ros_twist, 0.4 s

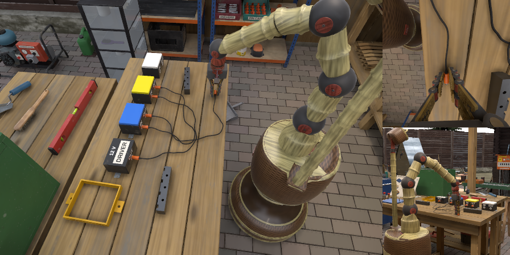R 488 -50 906, 4 -8 -100, 90 43 0, 14. Base. Camera 154 783 1776, 31 -52 -80, -88 -48 -2

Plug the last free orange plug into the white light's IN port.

twist: {linear: {x: 0.005, y: -0.001, z: 0.019}, angular: {x: -0.01, y: -0.01, z: 0.03}}
gripper: {position: 0.000}
cmd_vel: {linear: {x: 0.000, y: 0.000}, angular: {z: 0.000}}
